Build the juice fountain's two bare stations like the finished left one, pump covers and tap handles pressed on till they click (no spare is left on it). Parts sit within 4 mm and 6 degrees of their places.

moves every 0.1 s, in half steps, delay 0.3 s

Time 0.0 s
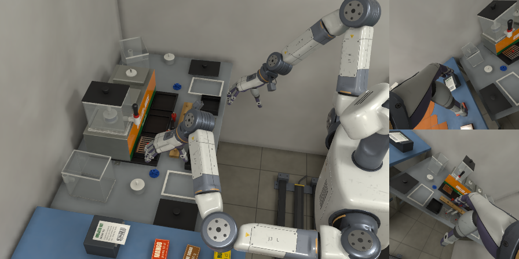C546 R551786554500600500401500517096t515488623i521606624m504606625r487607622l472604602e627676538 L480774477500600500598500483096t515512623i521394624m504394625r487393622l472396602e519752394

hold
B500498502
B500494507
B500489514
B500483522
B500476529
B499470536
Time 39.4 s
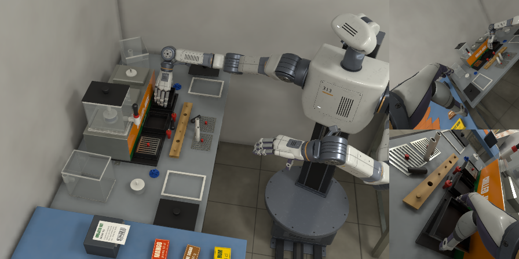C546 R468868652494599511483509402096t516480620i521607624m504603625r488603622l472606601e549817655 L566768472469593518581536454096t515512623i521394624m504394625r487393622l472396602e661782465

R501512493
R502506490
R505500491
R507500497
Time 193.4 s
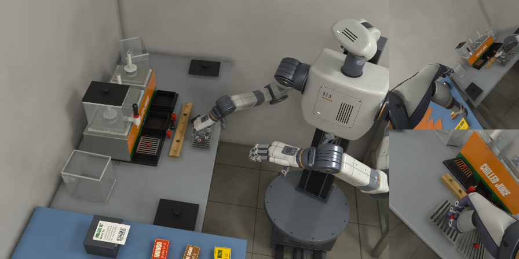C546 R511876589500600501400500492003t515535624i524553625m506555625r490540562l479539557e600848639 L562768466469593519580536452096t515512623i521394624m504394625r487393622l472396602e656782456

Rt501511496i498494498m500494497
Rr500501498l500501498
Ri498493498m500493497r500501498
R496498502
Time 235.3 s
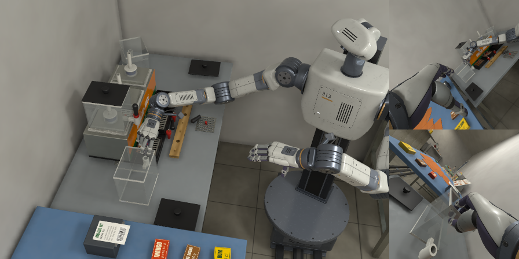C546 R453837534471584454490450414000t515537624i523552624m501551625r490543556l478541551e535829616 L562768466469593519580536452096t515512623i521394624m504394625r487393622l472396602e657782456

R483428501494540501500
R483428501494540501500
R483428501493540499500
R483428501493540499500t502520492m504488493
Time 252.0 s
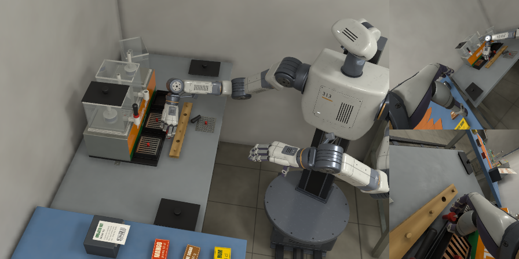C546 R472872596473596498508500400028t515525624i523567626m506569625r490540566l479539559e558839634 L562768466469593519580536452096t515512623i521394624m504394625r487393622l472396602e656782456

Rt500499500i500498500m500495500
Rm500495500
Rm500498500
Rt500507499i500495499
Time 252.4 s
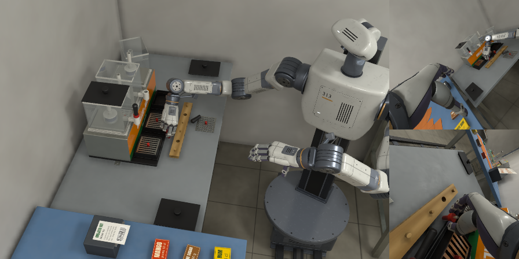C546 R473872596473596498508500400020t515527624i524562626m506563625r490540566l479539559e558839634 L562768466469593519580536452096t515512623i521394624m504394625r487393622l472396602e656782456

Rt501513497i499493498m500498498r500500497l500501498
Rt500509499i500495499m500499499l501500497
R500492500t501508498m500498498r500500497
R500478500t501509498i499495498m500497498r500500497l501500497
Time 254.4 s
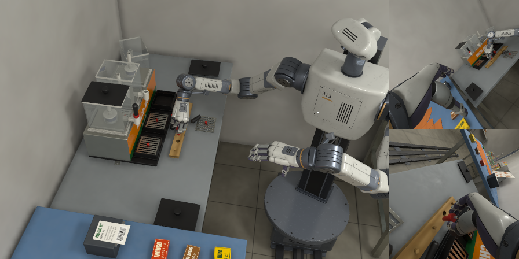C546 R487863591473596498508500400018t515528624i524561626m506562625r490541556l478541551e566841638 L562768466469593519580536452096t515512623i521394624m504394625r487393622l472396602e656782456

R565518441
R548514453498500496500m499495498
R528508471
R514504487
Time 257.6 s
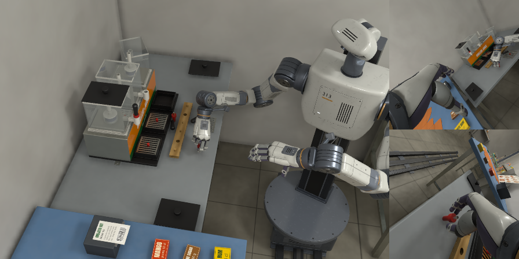C546 R509872574476597499509501400034t515521625i524570626m506570625r490542557l478541552e583850634 L562768466469593519580536452096t515512623i521394624m504394625r487393622l472396602e656782456

R500452500t500501500r500499504
R498430501500502500500l500500502e470490503
R499424503500504500500r500500501e467490500
R500436504500508500500
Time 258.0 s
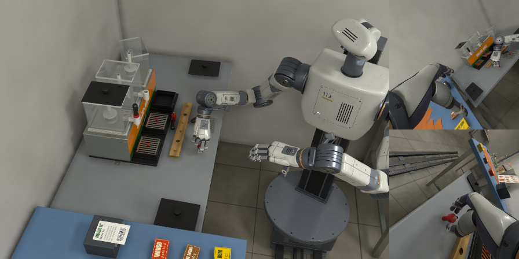C546 R509870574476597499508501400035t515522625i524571626m506571625r490541563l479539558e583850634 L562768466469593519580536452096t515512623i521394624m504394625r487393622l472396602e656782456

R499458507499514498500
R498480510498520496500
R497492512496526497500
R499500516496534497500
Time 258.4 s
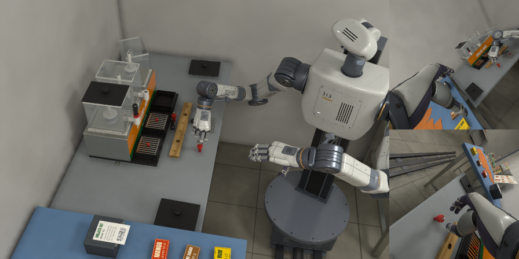C546 R509857574476597499506501400033t515522625i524571626m506571625r490540566l478539560e577848635 L562768466469593519580536452096t515512623i521394624m504394625r487393622l472396602e656782456

R500504518496538497500
R500506518496540495500
R498506519496540495500
R496506520496540495500
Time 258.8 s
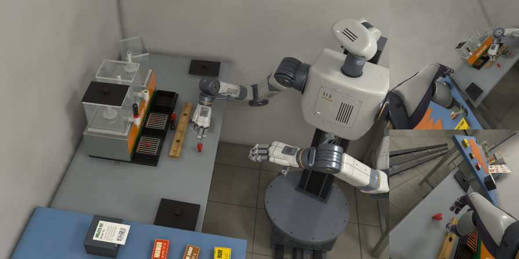C546 R509854577478597501489499401033t515522625i524571626m506571625r490540566l478539560e579849634 L562768466469593519580536452096t515512623i521394624m504394625r487393622l472396602e656782456

R498504519496540497500
R498504519496540497500e530518475
R499504521495540498500
R498506519494540496500
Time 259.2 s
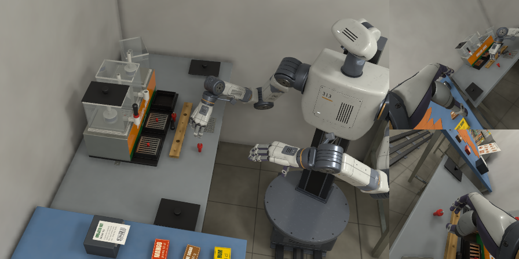C546 R509855581482598504462497408033t515522625i524571626m506571625r490540566l478539560e586852631 L562768466469593519580536452096t515512623i521394624m504394625r487393622l472396602e656782456

R499506521496540495500
R498506519496540495500e517504494
R498504519496540497500e516498510
R498506519496540497500e514492520
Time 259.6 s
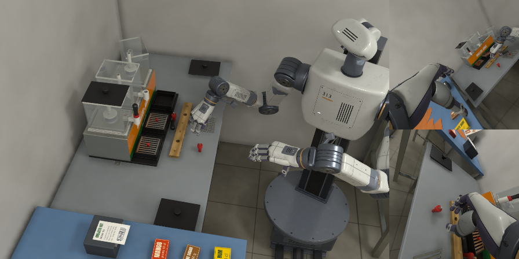C546 R509856585485599505438495422033t515522625i524571626m506571625r490540566l478539560e591855626 L562768466469593519580536452096t515512623i521394624m504394625r487393622l472396602e656782456

R499504521496538495500e512490521
R499504521496538495500e509490520
R497506521496540495500e507490519
R497506521496540497500e507490519
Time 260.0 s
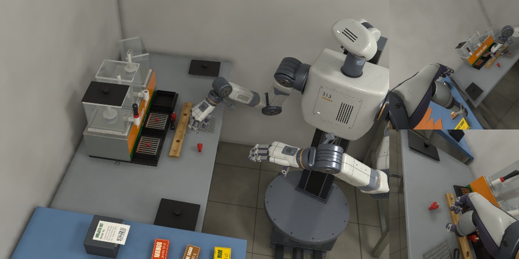C546 R508857589489599506419495442033t515522625i524571626m506571625r490540566l478539560e595855627 L562768466469593519580536452096t515512623i521394624m504394625r487393622l472396602e656782456

R498506523496540497500e505492515
R499506525496540497500e504498503
R497508526496540497500e503500501
R498508528496540497500e501496506
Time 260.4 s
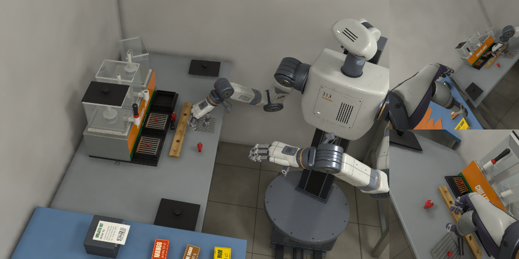C546 R508858593494600505406496466033t515522625i524571626m506571625r490540566l478539560e596853631 L562768466469593519580536452096t515512623i521394624m504394625r487393622l472396602e656782456

R498508532496540497500e500498504
R498508534498540496500e498498505
R497510535499540498500e497494508
R496510537499540498500e497498504
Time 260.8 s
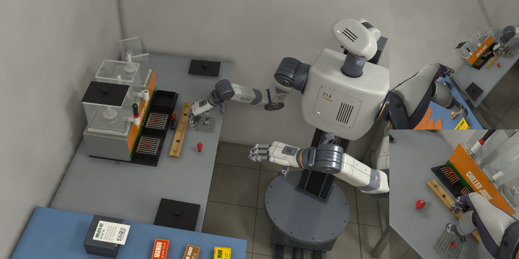C546 R508860598497600503400497493033t515522625i524571626m506571625r490540566l478539560e597852632 L562768466469593519580536452096t515512623i521394624m504394625r487393622l472396602e656782456

R496510539499540498500e499506489
R497510541499542498500
R496512544499542498500
R497512546499540498500
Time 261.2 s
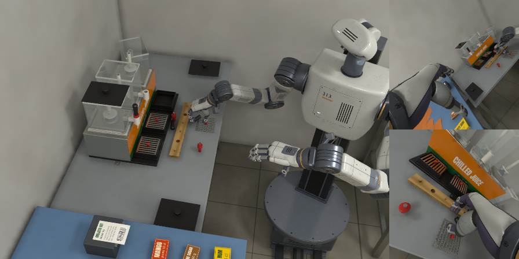C546 R507862605499600502402499521033t515522625i524571626m506571625r490540566l478539560e597852633 L562768466469593519580536452096t515512623i521394624m504394625r487393622l472396602e656782456

R496512548500540500500
R497512550502540499500
R497514550502538499500
R496512544502532499500
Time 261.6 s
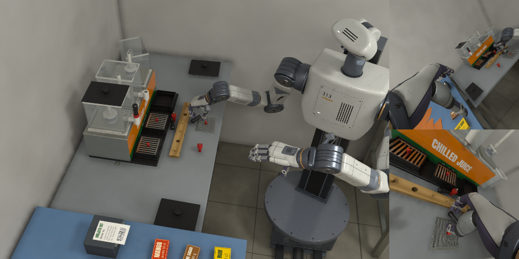C546 R507864613501600501412500548033t515522625i524571626m506571625r490540566l478539560e596854629 L562768466469593519580536452096t515512623i521394624m504394625r487393622l472396602e657782456

R497510535502526499500
R498504523502516499500
R499502512500508500500
hold
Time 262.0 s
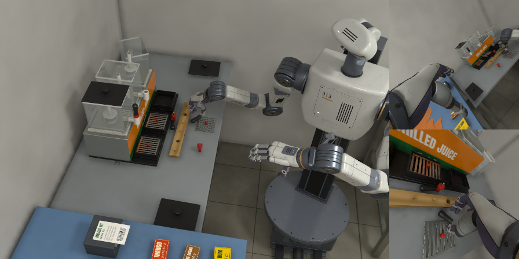C546 R506866623502600501427500568033t515522625i524571626m506571625r490540566l478539560e595855625 L562768466469593519580536452096t515512623i521394624m504394625r487393622l472396602e657782456

hold
hold
hold
hold
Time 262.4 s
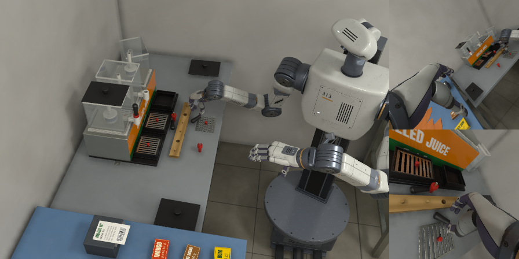C546 R506867626502600501432500574033t515522625i524571626m506571625r490540566l478539560e594856624 L562768466469593519580536452096t515512623i521394624m504394625r487393622l472396602e657782456

Re499490525
Re498472556
Re496456580
Re491448584
Re487444581
R500500500500500500500e484440578
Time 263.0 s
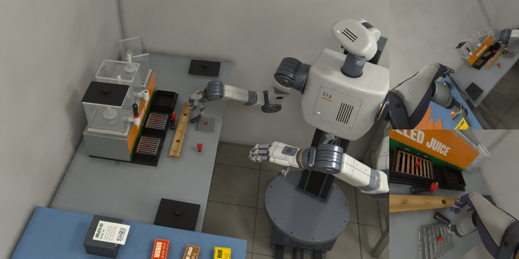C546 R506867626502600501432500574033t515522625i524571626m506571625r490540566l478539560e594854629 L562768466469593519580536452096t515512623i521394624m504394625r487393622l472396602e656782456

Re481436571
Re483442557
hold
hold
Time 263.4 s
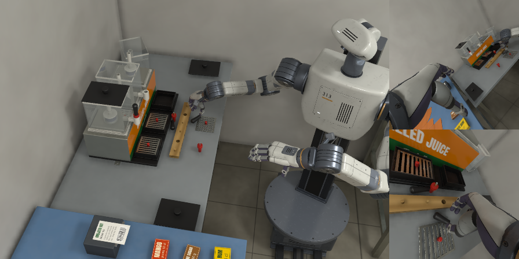C546 R506867626502600502432500574033t515522625i524571626m506571625r490540566l478539560e592843646 L562768466469593519580536452096t515512623i521394624m504394625r487393622l472396602e656782456

hold
R501520497502500499500
R501542497e505504497
R501554497
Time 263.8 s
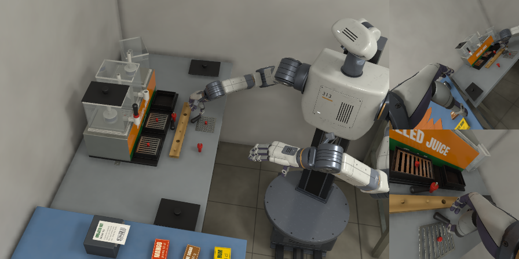C546 R506867626502600501432500574033t515522625i524571626m506571625r490540566l478539560e590835653 L562768466469593519580536452096t515512623i521394624m504394625r487393622l472396602e657782456

R500550500
R502536499500498500500
R500518500
R500506500
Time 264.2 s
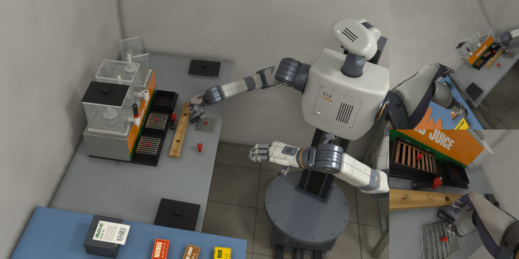C546 R506875626502600502432500574033t515522625i524571626m506571625r490540566l478539560e591836652 L562768466469593519580536452096t515512623i521394624m504394625r487393622l472396602e657782456

hold
hold
hold
hold
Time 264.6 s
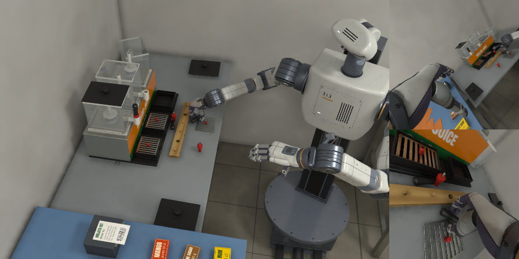C546 R506878626502600502432500573033t515522625i524571626m506571625r490540566l478539560e592837652 L562768466469593519580536452096t515512623i521394624m504394625r487393622l472396602e657782456

Rt500505500i500494500m500496500
hold
Rt500506500i500494500m500495500
Rt500506500i500494500m500495500
Rt500506500i500494500
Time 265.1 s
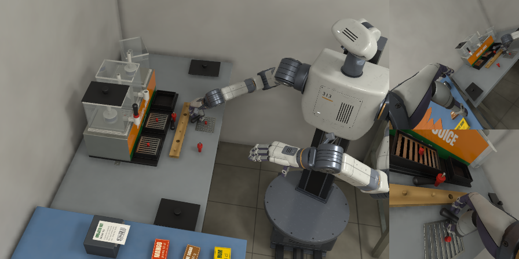C546 R506878626502600502432500573032t515523625i524570626m506570625r490540566l478539560e592837652 L562768466469593519580536452096t515512623i521394624m504394625r487393622l472396602e657782456

Rt500506499i499494499m500495500
Rt500507499i499493499m500495500
Rt500502499i500499499
Rm500495500
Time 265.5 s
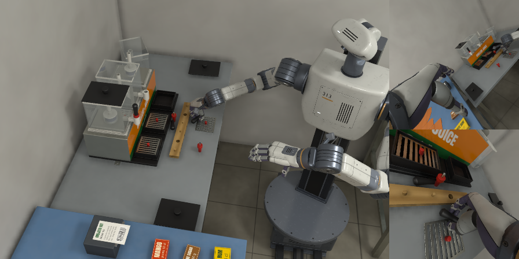C546 R506878626502600502432500573020t515527625i524562626m506564625r490540566l478539560e592837651 L562768466469593519580536452096t515512623i521394624m504394625r487393622l472396602e657782456

Rt501504499i500498499m500499499
Rt501510498i499495499m500498499r500500499l500500499
Rt502516496i498492498m500496497r500500497l501500497
R500494500t502517496i498492498m500494498
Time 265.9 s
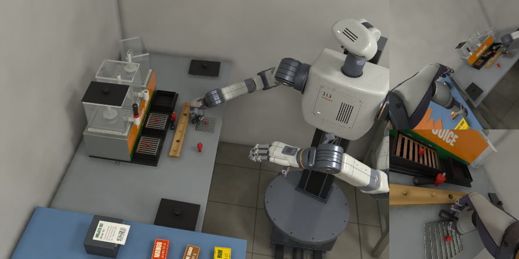C546 R506878626502600502432500573016t515528625i524560625m506560626r490540566l478539560e592837652 L562768466469593519580536452096t515512623i521394624m504394625r487393622l472396602e656782456

R500480500r500500497
R500468500r500500497l501500497
R500466500t501514496i499491497m500494497
R500474500r500500497
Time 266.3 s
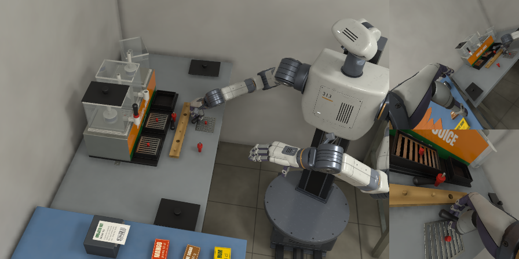C546 R506878626503600502432500573013t515531624i524559625m506559625r490540563l479539557e592837652 L562768466469593519580536452096t515512623i521394624m504394625r487393622l472396602e657782456

R500486500r500500497l500500498
hold
hold
R499498494493500503500r500501498l500501498
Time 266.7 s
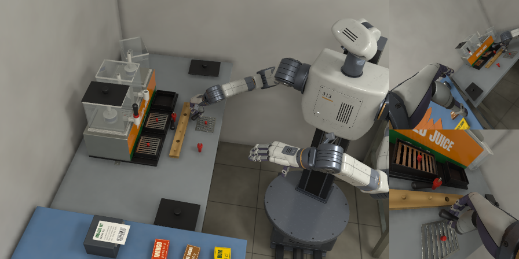C546 R506872626502600502432500573013t515531625i524559626m507559625r490540560l479539555e591836652 L562768466469593519580536452096t515512623i521394624m504394625r487393622l472396602e656782456

R498494487486498509500e520502500
R500492478478496515500e534506497
R501492473472496520500i498491497r499501499l500501499
R501492469468494522500
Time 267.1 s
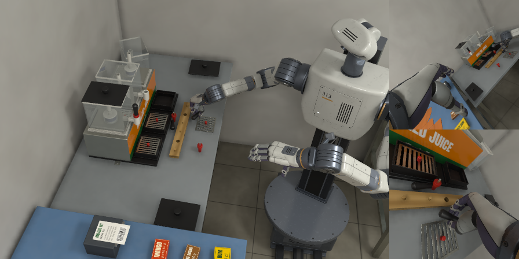C546 R506871625502600501432500573013t515531625i524559626m507559625r490540558l479539553e591836652 L562768466469593519580536452096t515512623i521394624m504394625r487393622l472396602e657782456

R499490470466494523500
R499490470466494523500r500502499l500501500
R501490469466494523500
R501490469466494523500
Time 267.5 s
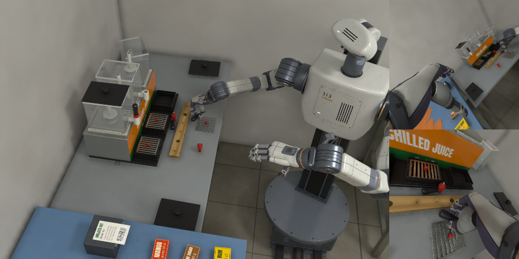C546 R506870620490598484430505571013t515531625i524559626m507559625r490541556l478541551e599839650 L562768466469593519580536452096t515512623i521394624m504394625r487393622l472396602e656782456

R501492469466496523500e549506481
R499492470468496522500e544504481
R498492468468494522500
R498492468466494523500
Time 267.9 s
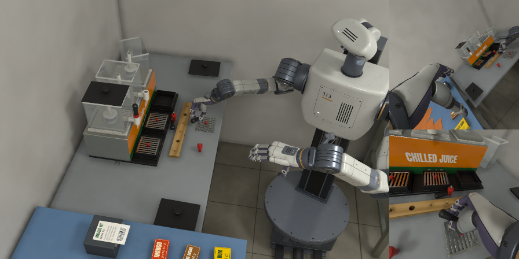C546 R505867613477589461425509566013t515531625i524559626m507559625r490543556l478542551e610841646 L562768466469593519580536452096t515512623i521394624m504394625r487393622l472396602e656782456

R498494468466494523500
R499494470468494522500
R498494468468494522500
R498494468466494521500
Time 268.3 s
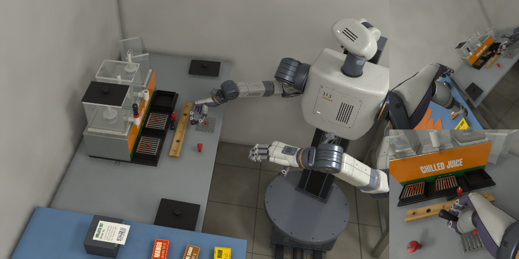C546 R504865605466574442422512561013t515531625i524559626m507559625r490543556l478542551e619842642 L562768466469593519580536452096t515512623i521394624m504394625r487393622l472396602e656782456

R499494465466494521500
R497494466466494523500t503514496
R497494466468496522500
R497494466468496522500
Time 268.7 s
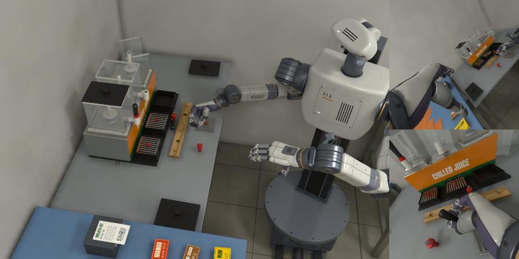C546 R503863598459553426417513555013t515531625i524559626m507559625r490543556l478542551e624843639 L562768466469593519580536452096t515512623i521394624m504394625r487393622l472396602e657782456

R496494464466494523500
R495496467466494523500
R496496469468496522500
R498496472473496517500
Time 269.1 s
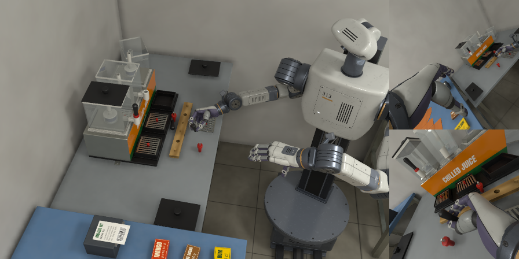C546 R503861591456529415414512549013t515531625i524559626m507559625r490543556l478542551e624840642 L562768466469593519580536452096t515512623i521394624m504394625r487393622l472396602e657782456

R498496477478496515500
R499504485485496510500
R500514491492498506500
R498516496
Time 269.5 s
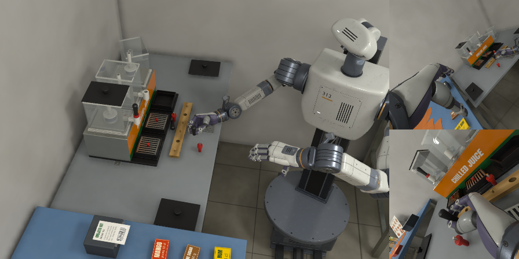C546 R502859584456504410411509544013t515531625i524559626m507559625r490543556l478542551e612831655 L562768466469593519580536452096t515512623i521394624m504394625r487393622l472396602e657782456

R499510498
hold
hold
hold
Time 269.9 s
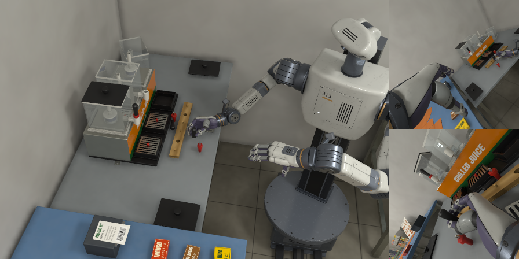C546 R502861582458495410410508542013t515531625i524559626m507559625r490543556l478542551e605831657 L562768466469593519580536452096t515512623i521394624m504394625r487393622l472396602e657782456

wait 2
R512502488
R525502477498500501500
R532502469499500503500
R531500472
